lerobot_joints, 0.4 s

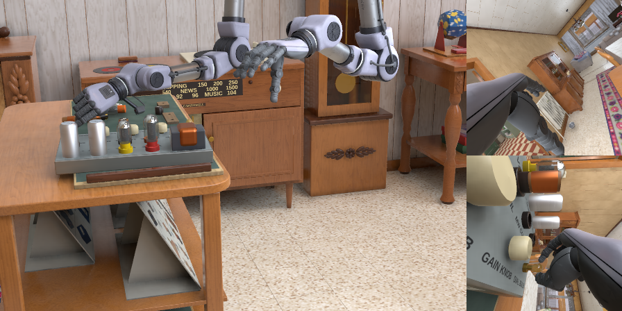R joints 3 -5 87 -2 -19 -59, 596 -269 89, 66 -49 -57, 70 68 23, 10, tips 13 29 124, 22 63 126, 5 44 63, -12 43 57, -28 40 52. L joints -17 3 135 0 -45 0, 455 282 250, 59 4 -80, -80 5 -59, 96, tips 15 12 123, 26 -105 124, 5 -106 125, -16 -106 122, -40 -102 103. Torso joints 609. Base. Camera 1507 1338 573, -64 -70 -31, -73 68 -2
{"right_j1.pos": 3.3, "right_j2.pos": -4.7, "right_j3.pos": 86.9, "right_j4.pos": -1.9, "right_j5.pos": -18.7, "right_j6.pos": -59.0, "right_grip.pos": 10, "right_thumb_x.pos": 13.5, "right_thumb_y.pos": 28.8, "right_thumb_z.pos": 124.3, "right_index_x.pos": 21.9, "right_index_y.pos": 63.2, "right_index_z.pos": 125.5, "right_middle_x.pos": 5.0, "right_middle_y.pos": 44.1, "right_middle_z.pos": 63.4, "right_ring_x.pos": -11.7, "right_ring_y.pos": 42.7, "right_ring_z.pos": 56.6, "right_little_x.pos": -27.6, "right_little_y.pos": 39.6, "right_little_z.pos": 52.2, "left_j1.pos": -17.2, "left_j2.pos": 3.4, "left_j3.pos": 135.2, "left_j4.pos": -0.1, "left_j5.pos": -44.5, "left_j6.pos": -0.1, "left_grip.pos": 100, "left_thumb_x.pos": 15.0, "left_thumb_y.pos": 12.0, "left_thumb_z.pos": 123.1, "left_index_x.pos": 25.9, "left_index_y.pos": -105.4, "left_index_z.pos": 124.4, "left_middle_x.pos": 5.0, "left_middle_y.pos": -106.2, "left_middle_z.pos": 125.3, "left_ring_x.pos": -16.1, "left_ring_y.pos": -106.3, "left_ring_z.pos": 121.7, "left_little_x.pos": -39.7, "left_little_y.pos": -102.0, "left_little_z.pos": 103.2, "t1.pos": 609.2, "forward.pos": 0.0, "left.pos": 0.0, "turn_left.pos": 0.0}

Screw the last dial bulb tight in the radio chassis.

{"right_j1.pos": 6.6, "right_j2.pos": -4.3, "right_j3.pos": 96.6, "right_j4.pos": 2.0, "right_j5.pos": -42.1, "right_j6.pos": -69.3, "right_grip.pos": 13, "right_thumb_x.pos": 14.1, "right_thumb_y.pos": 26.5, "right_thumb_z.pos": 124.3, "right_index_x.pos": 22.0, "right_index_y.pos": 66.1, "right_index_z.pos": 125.5, "right_middle_x.pos": 5.0, "right_middle_y.pos": 43.5, "right_middle_z.pos": 73.4, "right_ring_x.pos": -11.5, "right_ring_y.pos": 40.1, "right_ring_z.pos": 65.1, "right_little_x.pos": -27.5, "right_little_y.pos": 38.0, "right_little_z.pos": 57.5, "left_j1.pos": -17.2, "left_j2.pos": 3.4, "left_j3.pos": 135.1, "left_j4.pos": -0.1, "left_j5.pos": -44.5, "left_j6.pos": -0.1, "left_grip.pos": 100, "left_thumb_x.pos": 15.0, "left_thumb_y.pos": 11.9, "left_thumb_z.pos": 123.1, "left_index_x.pos": 25.9, "left_index_y.pos": -105.4, "left_index_z.pos": 124.4, "left_middle_x.pos": 5.0, "left_middle_y.pos": -106.2, "left_middle_z.pos": 125.3, "left_ring_x.pos": -16.1, "left_ring_y.pos": -106.3, "left_ring_z.pos": 121.7, "left_little_x.pos": -39.7, "left_little_y.pos": -102.0, "left_little_z.pos": 103.2, "t1.pos": 609.3, "forward.pos": -0.1, "left.pos": -0.1, "turn_left.pos": 0.0}
